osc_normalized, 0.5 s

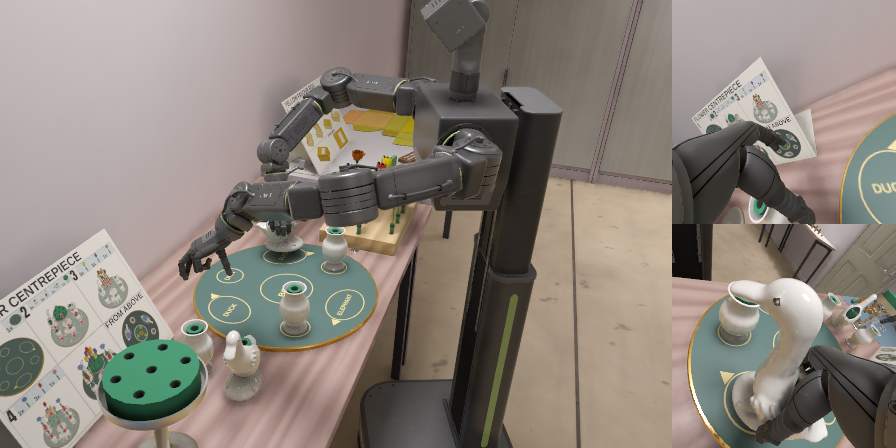R 457 -176 73, -3 -21 -98, -14 97 -21, 63, tips 13 -1 105, 18 73 105, 3 77 105, -11 77 102, -23 70 91. L 620 171 138, 1 0 -100, -99 -11 -1, 80, tips 12 7 104, 20 -85 106, 5 -86 105, -8 -34 56, -17 -33 50. Base. Camera 423 1286 864, -7 -88 -48, -100 6 3

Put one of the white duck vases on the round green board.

[-0.016, 0.000, -0.183, 0.032, -0.046, 0.079, -0.20, 0.000, 0.000, 0.000, 0.000, 0.000, 0.000, 0.000, 0.000, 0.000, 0.000, 0.000, 0.000, 0.000, 0.000, 0.000, 0.000, 0.000, 0.000, 0.000, 0.000, 0.000, -1.00, 0.000, 0.000, 0.000, 0.000, 0.000, 0.000, 0.000, 0.000, 0.000, 0.000, 0.000, 0.000, 0.000, 0.000, 0.000, 0.000, 0.000, 0.000]
